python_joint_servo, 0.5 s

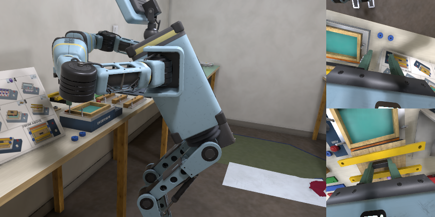R joints 132 0 -97 77 -77 87 -90, 502 65 937, -1 -1 -100, 26 97 -1, 39. L joints 117 58 -73 128 97 -102 56, 401 244 951, 1 -1 -100, 26 97 0, 46. Torso joints 361. Base. Camera 0 1232 1250, 4 -95 -29, -100 -6 6
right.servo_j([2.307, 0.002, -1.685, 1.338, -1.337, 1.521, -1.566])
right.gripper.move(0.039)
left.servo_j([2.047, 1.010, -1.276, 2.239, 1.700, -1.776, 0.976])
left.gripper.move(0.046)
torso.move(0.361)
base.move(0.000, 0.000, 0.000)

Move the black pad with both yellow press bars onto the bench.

right.servo_j([2.198, -0.050, -1.735, 1.110, -1.409, 1.472, -1.740])
right.gripper.move(0.029)
left.servo_j([2.047, 1.010, -1.276, 2.241, 1.700, -1.775, 0.977])
